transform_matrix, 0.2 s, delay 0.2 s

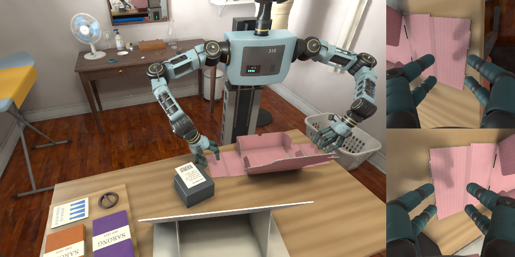R 426 -286 828, -3 50 -86, -3 86 50, 44, tips 18 -30 131, 19 30 131, -19 30 131, -19 -29 131. L 402 240 829, 1 -50 -86, -5 86 -50, 43, tips 19 30 131, 19 -30 131, -19 -30 131, -19 30 131. Base. Camera 1134 -413 1520, -80 6 -60, 9 100 -2
right matrix: -0.999 -0.030 -0.030 0.426 -0.042 0.864 0.502 -0.286 0.011 0.503 -0.864 0.828; gripper: 0.044; thumb: 0.018 -0.030 0.131; index: 0.019 0.030 0.131; middle: -0.019 0.030 0.131; ring: -0.019 -0.029 0.131
left matrix: -0.998 -0.053 0.014 0.402 -0.053 0.863 -0.502 0.240 0.014 -0.502 -0.865 0.829; gripper: 0.043; thumb: 0.019 0.030 0.131; index: 0.019 -0.030 0.131; middle: -0.019 -0.030 0.131; ring: -0.019 0.030 0.131
base: 0.000 0.000 0.000

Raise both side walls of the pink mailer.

right matrix: -0.999 -0.043 -0.027 0.427 -0.051 0.867 0.496 -0.285 0.002 0.497 -0.868 0.822; middle: -0.019 0.030 0.132; ring: -0.019 -0.030 0.131
left matrix: -0.999 -0.040 0.017 0.402 -0.043 0.867 -0.496 0.240 0.005 -0.496 -0.868 0.824; middle: -0.019 -0.031 0.131
